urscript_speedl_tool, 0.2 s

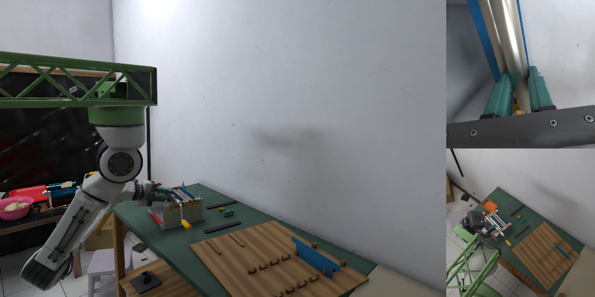R -216 444 1082, 81 27 51, 23 -96 15, 24. Base. Camera 569, 1 21 98, 100 -4 0

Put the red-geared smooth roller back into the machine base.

speedl(in_tool([-0.002, -0.054, 0.013, 0.00, 0.00, 0.00]), a=5)
rq_move(254)
set_base([0.000, 0.000, 0.00])
